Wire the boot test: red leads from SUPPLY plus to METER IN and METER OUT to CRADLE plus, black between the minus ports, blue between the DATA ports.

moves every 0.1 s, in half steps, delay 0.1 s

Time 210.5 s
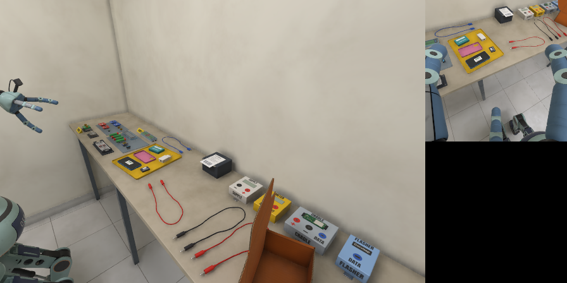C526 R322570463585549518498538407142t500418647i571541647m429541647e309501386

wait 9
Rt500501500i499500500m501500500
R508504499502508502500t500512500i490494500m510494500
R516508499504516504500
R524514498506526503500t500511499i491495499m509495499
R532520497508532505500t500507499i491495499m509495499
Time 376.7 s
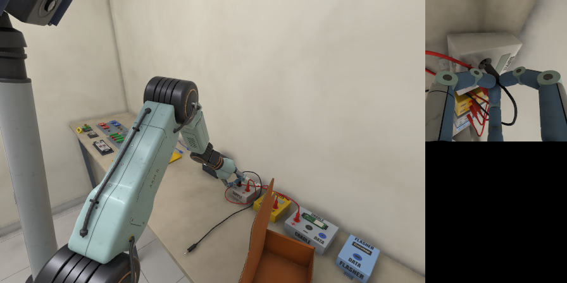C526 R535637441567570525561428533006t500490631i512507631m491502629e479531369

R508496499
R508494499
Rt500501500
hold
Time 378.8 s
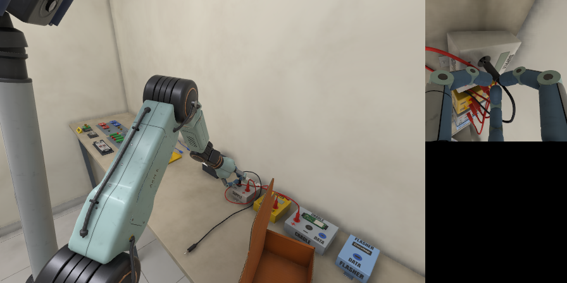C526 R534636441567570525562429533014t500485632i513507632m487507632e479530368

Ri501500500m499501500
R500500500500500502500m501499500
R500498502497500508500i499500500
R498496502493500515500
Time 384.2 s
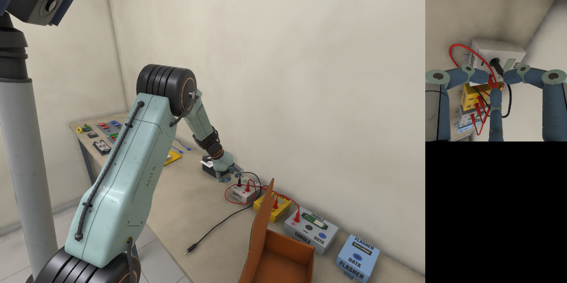C526 R524630438547586522573449546024t500480633i517510633m482510633e478524362

R457470469488470519500
R475476468489466515500
R483480469489464511500
R487480469491464507500
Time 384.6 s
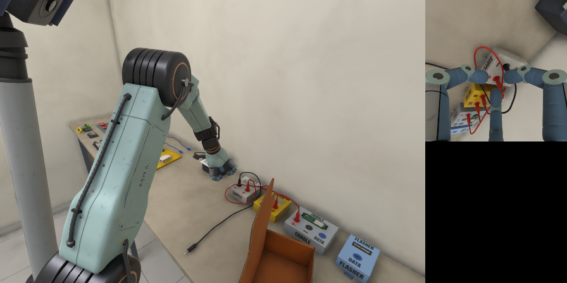C526 R516624431531592523564462567025t500479633i517510633m482510633e476516352

R489480469491464507500
R487478465491464507500
R487478467493464507500
R487478465493464507500
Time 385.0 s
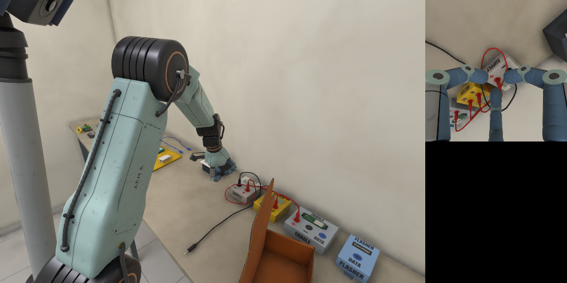C526 R512620424520595523545470584025t500479633i518510633m482510633e476511345

R487478465493464507500
R485480465493464507500
R485480463493462507500
R485484461493462509500
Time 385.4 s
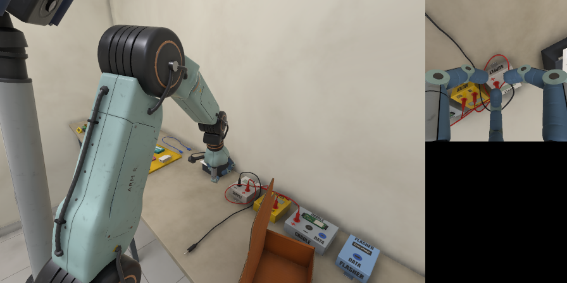C526 R509615416510597522522476595025t500479633i518510633m482510633e475507338

R487488461493464509500
R487492463495464508500
R485496461493464511500
R487502461493464511500
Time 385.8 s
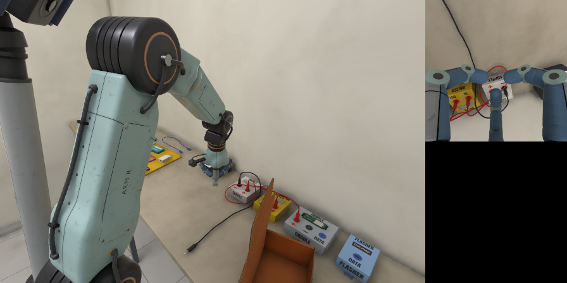C526 R505613407498598519496481598025t500479633i518510633m482510633e474505332

R487506461493464509500
R489510463493464509500
R489516465493464511500
R489522467493464511500
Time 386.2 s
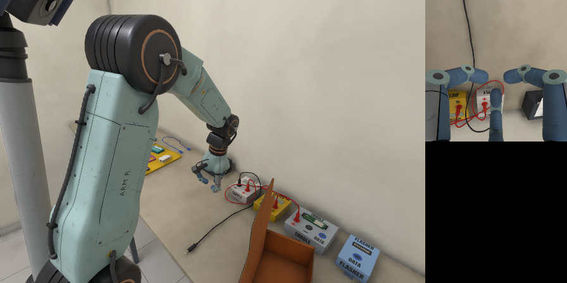C526 R502615399487598511470485594025t500479633i518510633m482510633e474505331

R489524469493464509500
R491526469495464508500
R494528470495464508500
R494530472493464509500
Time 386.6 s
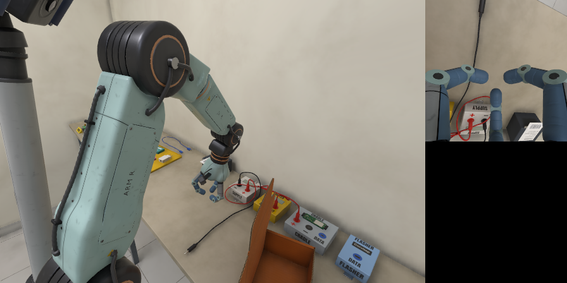C526 R500620392478598502447487584025t500479633i518510633m482510633e477506333

R494532474495464508500
R492532477495466508500
R492532477495464508500
R494532476495464508500
